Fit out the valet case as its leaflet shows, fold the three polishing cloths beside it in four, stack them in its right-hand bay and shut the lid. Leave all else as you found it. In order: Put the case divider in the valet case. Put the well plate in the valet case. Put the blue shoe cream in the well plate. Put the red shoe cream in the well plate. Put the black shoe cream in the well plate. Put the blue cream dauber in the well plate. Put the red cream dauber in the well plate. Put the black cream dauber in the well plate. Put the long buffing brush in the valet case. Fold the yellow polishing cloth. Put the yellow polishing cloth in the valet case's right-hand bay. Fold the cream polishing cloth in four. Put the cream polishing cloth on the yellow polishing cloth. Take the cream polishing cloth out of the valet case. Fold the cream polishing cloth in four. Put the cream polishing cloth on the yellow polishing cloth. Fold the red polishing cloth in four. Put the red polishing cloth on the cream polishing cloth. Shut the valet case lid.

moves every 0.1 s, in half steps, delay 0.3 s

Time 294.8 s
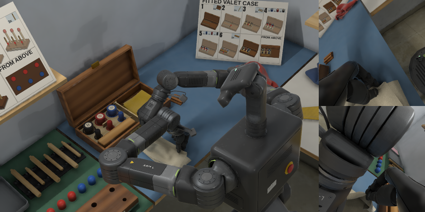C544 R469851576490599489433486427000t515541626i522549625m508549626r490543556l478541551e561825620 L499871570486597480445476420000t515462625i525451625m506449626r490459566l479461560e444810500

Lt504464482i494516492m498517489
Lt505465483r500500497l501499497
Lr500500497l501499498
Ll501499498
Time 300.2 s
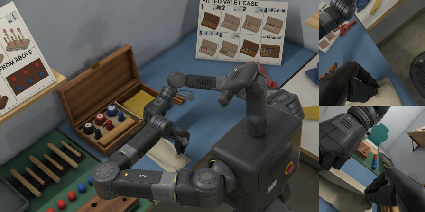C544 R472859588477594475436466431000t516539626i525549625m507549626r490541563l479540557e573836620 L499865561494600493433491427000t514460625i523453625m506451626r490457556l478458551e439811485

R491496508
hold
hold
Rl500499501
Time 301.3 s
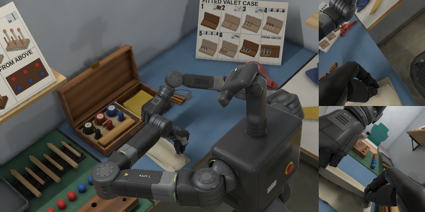C544 R471860589477594475436466431000t519539626i525551626m506548626r490541564l478539558e570835619 L499865562494600494433491427000t514460625i523453625m506451626r490457556l478458551e439811485

R482484478r499500497l500500498 L477466474
R477482471l500500498 L473464469501500498500e490476454
R473480466r500501497l500500498 L470462464
R472480465l500501498 L468464462501502498500
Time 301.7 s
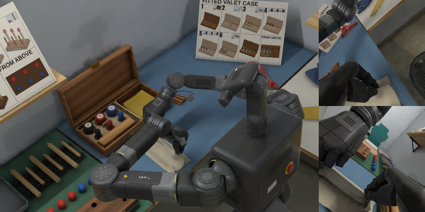C544 R471858585477594475436466431000t518541626i526549625m506545625r490541560l479540555e572835620 L497861559494600494433492427000t514460625i523453625m506451626r490457556l478458551e438809482

R470482464r500501498l500501498 L468474462501500498500
R467486464499500502500r500501498 L467484464501500498500
R467490464l500501499 L467492464
R469494465r500501499 L468496462
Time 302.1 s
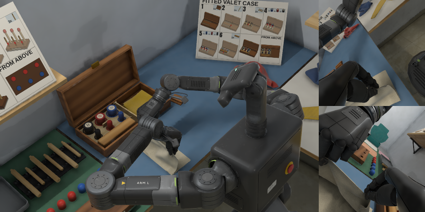C544 R465854579477594475436466431000t518541626i526549625m505545624r490542557l478541552e565833618 L491854551496600495432494427000t514460625i523453625m506451626r490457556l478458551e437805472

R470500464 L468500462501500498500
R470506464 L470506464
R472512465e469498481 L470512467
R472516468 L470516467501500498500
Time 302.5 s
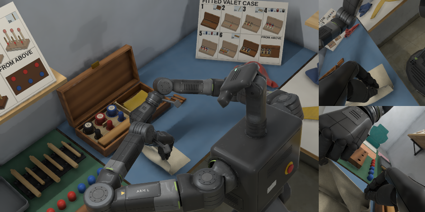C544 R458853571477594474436465431000t518541626i526549625m505545624r490543556l478542551e558833615 L483853544496600496432495427000t514460625i523453625m506451626r490457556l478458551e437805460

R473520469 L472520468
R473524469 L473524469
R475528470 L477528471
R478530473 L478530473503500500500
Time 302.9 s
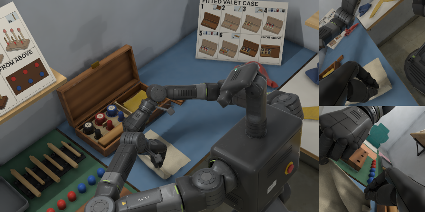C544 R451856564477594474436466431000t518541626i526549625m505545624r490543556l478542551e551832611 L477856537498600497432497426000t514460625i523453625m506451625r490457556l478458551e439806449

R480530477 L480532474
R483530479504500498500 L482530478
R486528482507500495500 L487528484
R488522486509500492500 L490526487501500498500
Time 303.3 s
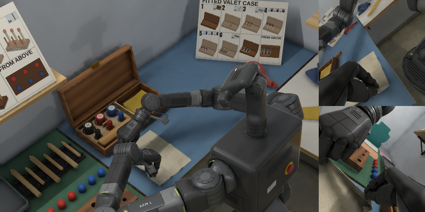C544 R446863558477594474436466431000t518541626i526549625m505545624r490543556l478542551e546835605 L471862531498600499432498426000t514460625i523453625m506451625r490457556l478458551e441808441

R492518491510502490500 L495520491
R496514492511500493500 L498514493501500498500
R498510496509500495500 L498510496
R500504497507500495500 L500506497
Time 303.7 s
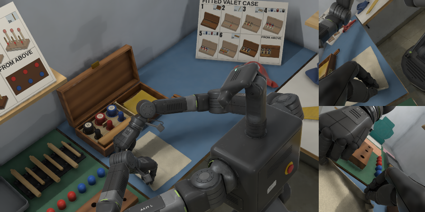C544 R443869554481596479435472429000t518541626i526549625m505545624r490543556l478542551e541835601 L468868527499600499432499426000t514460625i523453625m506451625r490457556l478458551e443810436

L501502498
hold
hold
R502498501
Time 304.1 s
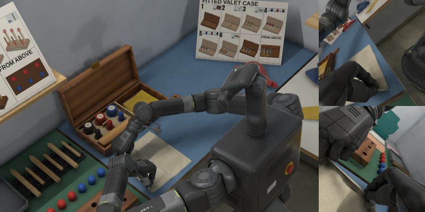C544 R442871554486598484434479428000t518541626i526549625m505545624r490543556l478542551e538833599 L467871526500600500432499426000t514460625i523453625m506451625r490457556l478458551e444811435

hold
L504498501
hold
L504498501
hold
R503498500
hold
Ri493485493m499489493
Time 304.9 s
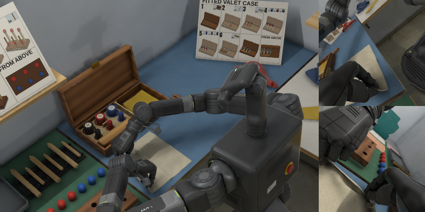C544 R442871554486598485434479428000t518541626i526549625m505545624r490543556l478542551e538833599 L467871527499600500432499426000t514460625i523453625m506451625r490457556l478458551e444811435

Rt500525490i495491496m500496496r500500501l501499501
R503496500t498502497i498506500m501513500r500497503l501498503
Rt497485499i498521500m501529503r500498506l501497506
Rt497478499i500522500m500524501r500498508l500499505
Rt498476499i499518499m499519500l500499503
Rt499488499m500506499r500500504l500500502
Rt500496500i500502500
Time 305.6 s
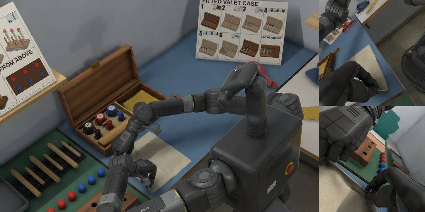C544 R442871554486598485434479428002t517540625i524557626m507558625r490540559l479540554e538833599 L467871527500600500432499426000t514460625i523453625m506451625r490457556l478458551e444811435

Rl501500502
Ri500499500
hold
R504496498
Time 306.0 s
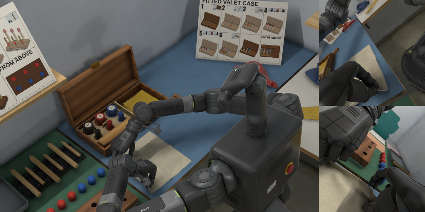C544 R442871554486598485434479428041t515519624i523575625m507575625r490540566l478539558e538833599 L467871527500600500432499426000t514460625i523453625m506451625r490457556l478458551e444811435

R502496497
R504494495
R505492494
R505490494
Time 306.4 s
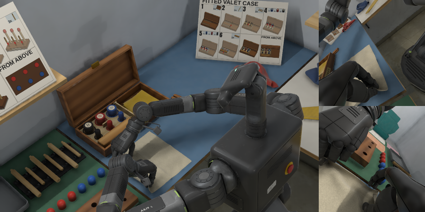C544 R442871553486598485434479428040t515519624i524574625m507575625r490540566l479539559e538833599 L467871527499600500432499426000t514460625i523453625m506451625r490457556l478458551e444811435

R506490492
R506488492
R507488491
R505490494
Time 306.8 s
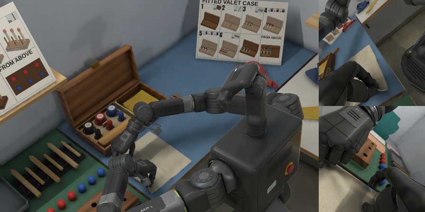C544 R442870552486598485434479428040t515519624i524574625m507575625r490540566l479539559e538833599 L467871527499600500432499426000t514460625i523453625m506451625r490457556l478458551e444811435

hold
hold
R503498500
hold
